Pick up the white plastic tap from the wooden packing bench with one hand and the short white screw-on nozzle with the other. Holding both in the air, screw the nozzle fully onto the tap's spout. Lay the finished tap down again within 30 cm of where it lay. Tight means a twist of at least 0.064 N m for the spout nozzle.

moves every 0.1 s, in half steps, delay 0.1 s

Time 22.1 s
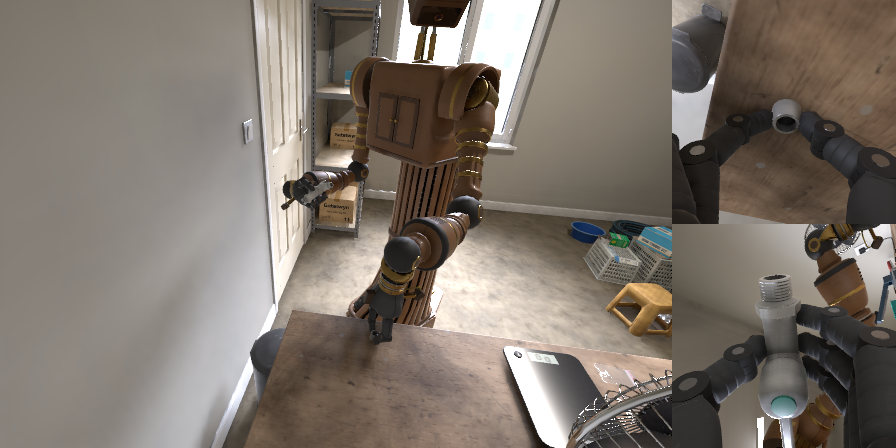C529 R487600476543468416553585495018t500480645i523516647m500516647r477516647e530615578 L531648379486599498521501402016t500519644i523412641m500486645r477411640e596596444

L500478502i500504502r500505503
L495462510504494504500i500505503r500504502
L490450525507488509500i500506503m500518493
L481442547513478515500
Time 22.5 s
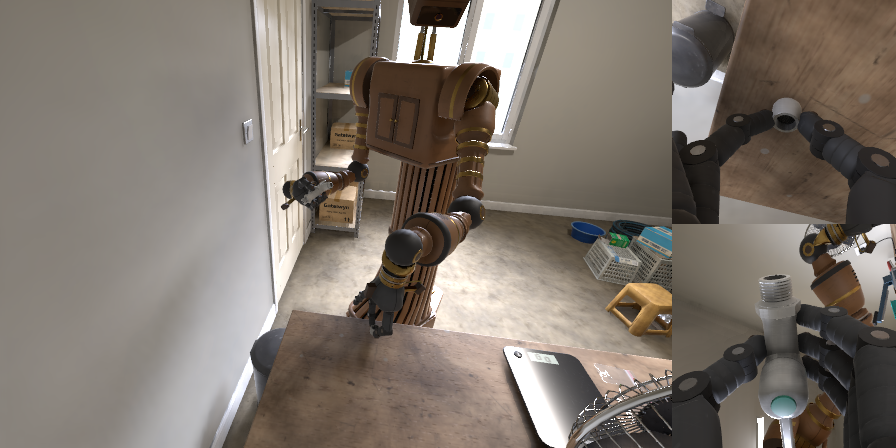C529 R487600476543468416553585495018t500480645i523516647m500516647r477516647e530615578 L529641382483599500525505403015t500519644i523418644m500486645r477417643e598596443

L473436570519470521500i500502501r500503501
L472432590526466526500i500502500
L471430600530464526500r500503501
L473428606534466524500r500503501
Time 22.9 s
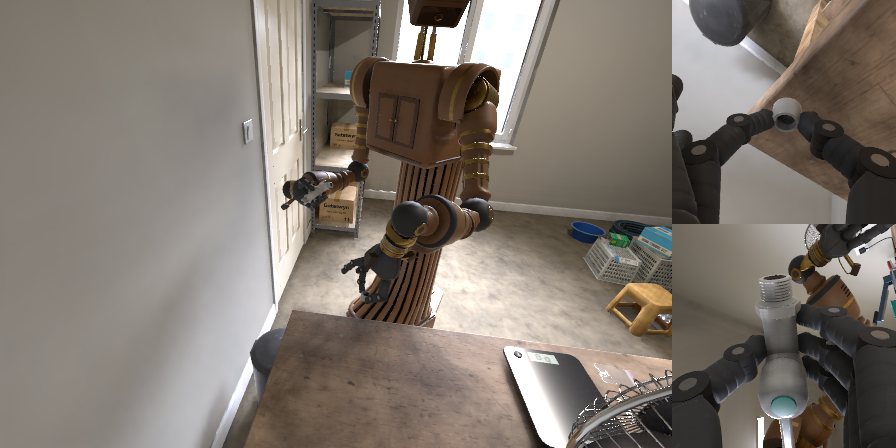C529 R487600476543468416553585495018t500480645i523516647m500516647r477516647e530615578 L523626400465593510546526415015t500519644i523422645m500486646r477420644e607598445

L475426609537468522500
L477424609539468521500
L479424609541470521500
L483424609543470519500
